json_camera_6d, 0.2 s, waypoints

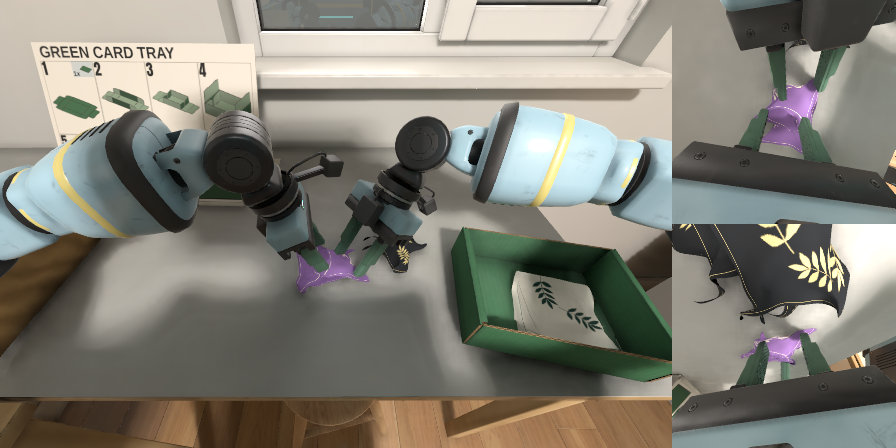R 26 59 433, -46 80 38, 56 60 -57, 44. L -29 47 428, 37 61 70, 16 70 -69, 44. Base. Head 0 46. Camera 1147, 0 -70 -72
{"right": {"position": [0.026, 0.059, 0.433], "rotation": [0.684, 0.051, 0.728, 0.563, 0.598, -0.570], "gripper": 0.044}, "left": {"position": [-0.029, 0.047, 0.428], "rotation": [0.917, -0.364, -0.165, 0.155, 0.704, -0.693], "gripper": 0.044}, "base": [0.000, 0.000, 0.000], "head": [-0.001, 0.799]}

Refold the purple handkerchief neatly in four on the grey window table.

{"right": {"position": [0.026, 0.068, 0.443], "rotation": [0.689, 0.047, 0.723, 0.564, 0.592, -0.576], "gripper": 0.044}, "left": {"position": [-0.029, 0.047, 0.429], "rotation": [0.917, -0.365, -0.164, 0.155, 0.703, -0.695], "gripper": 0.044}, "base": [0.000, 0.000, 0.000], "head": [-0.001, 0.798]}
